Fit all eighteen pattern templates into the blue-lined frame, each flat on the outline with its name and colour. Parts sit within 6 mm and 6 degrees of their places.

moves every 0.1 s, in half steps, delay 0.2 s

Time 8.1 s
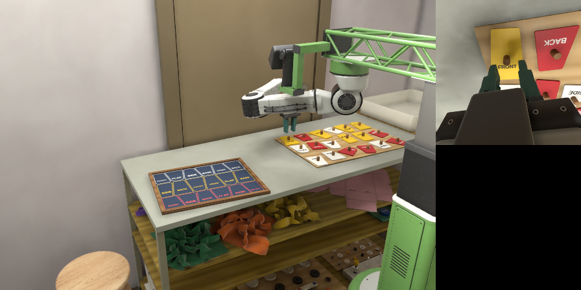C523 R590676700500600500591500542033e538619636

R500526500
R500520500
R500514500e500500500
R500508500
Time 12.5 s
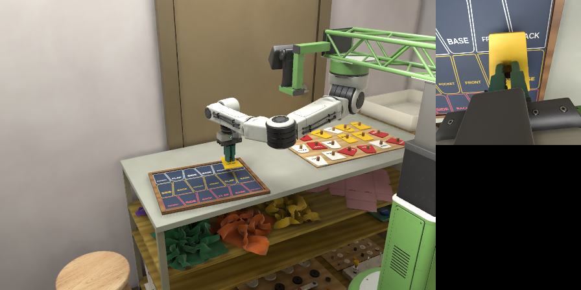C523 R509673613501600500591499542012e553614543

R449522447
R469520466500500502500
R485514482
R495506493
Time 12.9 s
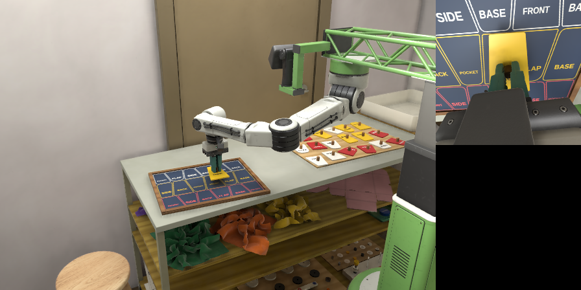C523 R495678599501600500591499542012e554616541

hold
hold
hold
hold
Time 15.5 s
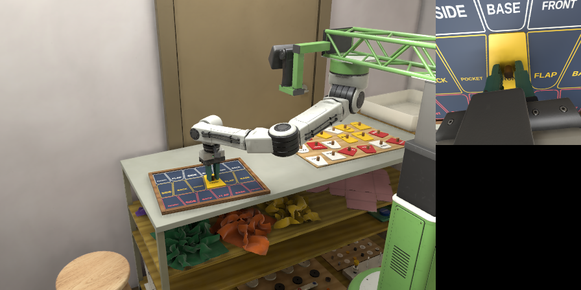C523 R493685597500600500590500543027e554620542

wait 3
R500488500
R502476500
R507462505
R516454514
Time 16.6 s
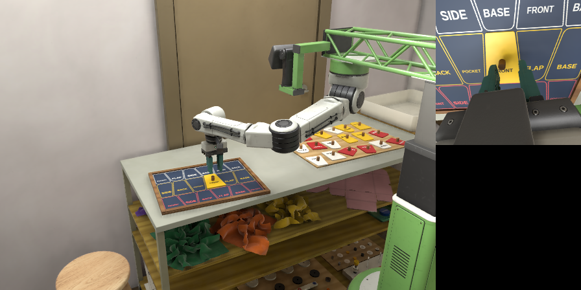C523 R497676601500600500590500543033e554616541

R580498575
R580500577
R580500577e477508532
R580498575502502500500e473502538
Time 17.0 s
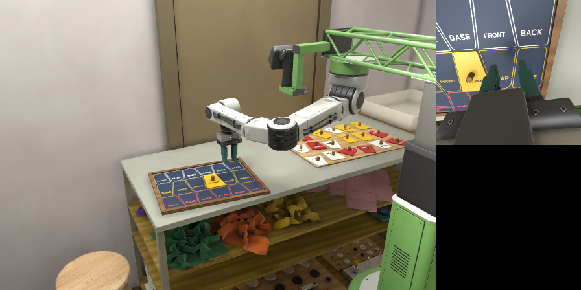C523 R513673616499600500591501542033e553615543

R580498575
R580500575500502498500
R580500575
R580500575e462508572
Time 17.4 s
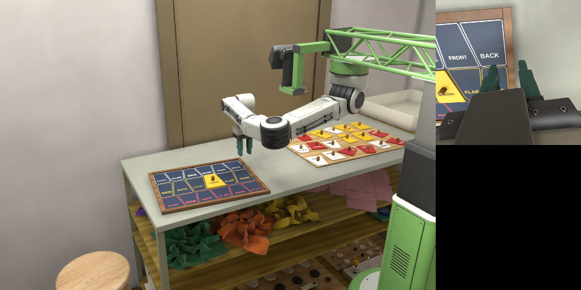C523 R530673632499600500591501541033e547617551

R578500577e463508576
R578500575500502500500e465508586
R580500575e468510594
R580500575e471508602
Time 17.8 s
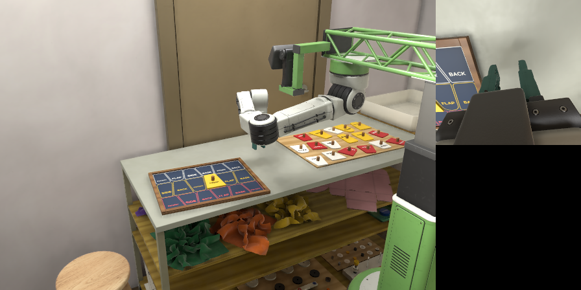C523 R547673648500600500591500541033e539619566

R580498577
R580498577502502500500
R580498575
R578500575
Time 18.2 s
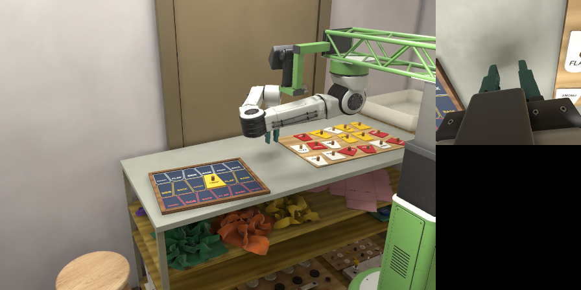C523 R564673664500600499592501540033e533621589

R578500575e510502622
R580500575e518500621
R580500575500502500500e526502617
R580502575e533504614
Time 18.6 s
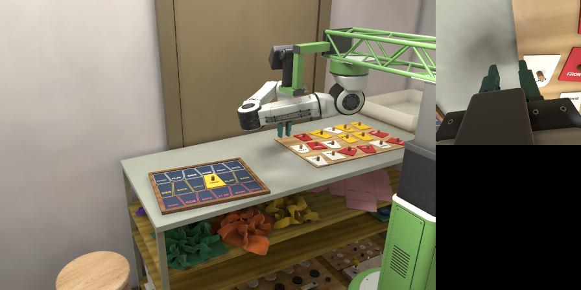C523 R582673681500600500592500539033e533623615

R580508575e540506607
R576512573502502498500e545508596
R566516563e545508580
R552516549
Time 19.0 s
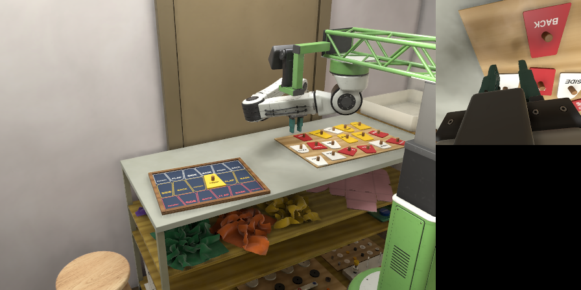C523 R599674697499600499592501539033e540623640

R533514531
R517510516
R505504505
R502500502
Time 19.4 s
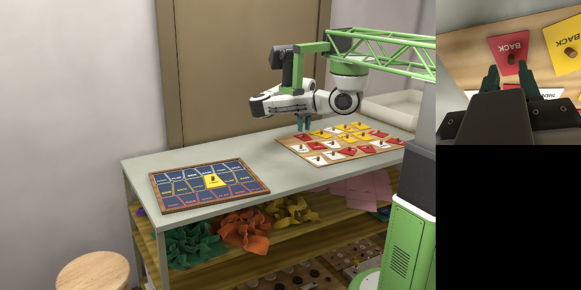C523 R610677708500600500593500538033e548625653

hold
hold
R500510500
R500522500
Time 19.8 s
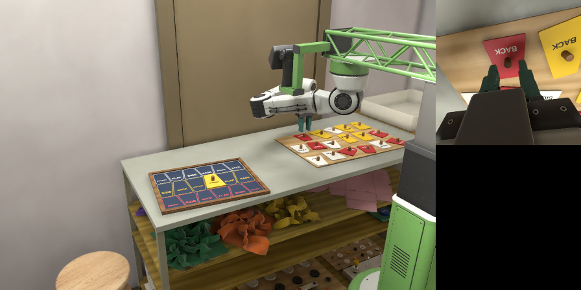C523 R611678708500600500593500538033e549626654

R500530498
R500530498
R500524500
R500514500
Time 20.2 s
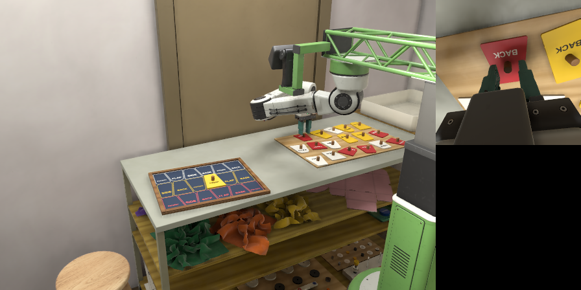C523 R611683708500600500593499538033e549628653

R500506500
R500502500
hold
hold
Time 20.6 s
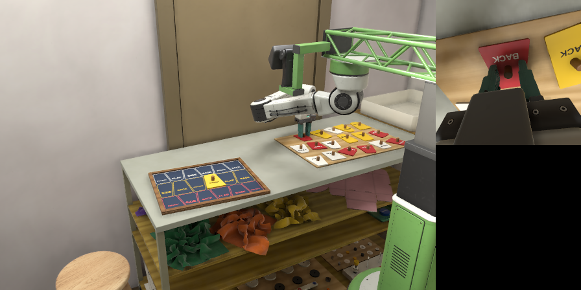C523 R611686708500600500593500538033e550630653

R500498500500500502467
hold
R500500500500500500500
hold
hold
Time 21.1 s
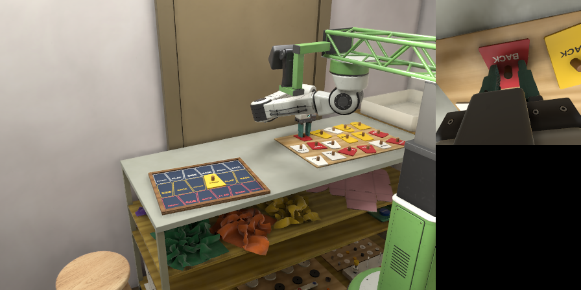C523 R611686708500600500593500538027e550630653

hold
hold
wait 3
R502488500
R500476498
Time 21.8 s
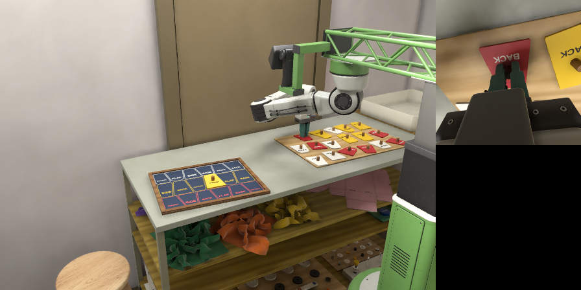C523 R611686709500600500593500538012e550630653

R495462493500496500500e492474499
R488452486500490500500
R473452468500480500500
R456462450500470500500
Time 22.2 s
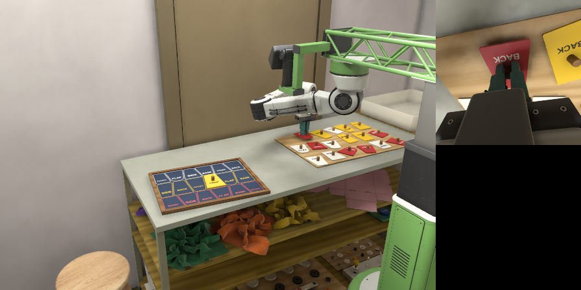C523 R611681708500600500592500539012e549627653

R444478438500462500500
R441492432498458500500e461504417
R439498430498456500500e458484409
R439498430500456500500e461472405
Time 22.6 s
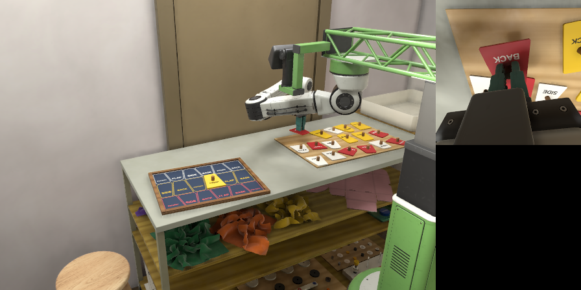C523 R602673698500600501582500557012e542625642

R439498428500456500500e469482400
R439500428498456498500e478498396
R439500430498456500500
R439500430500458500500
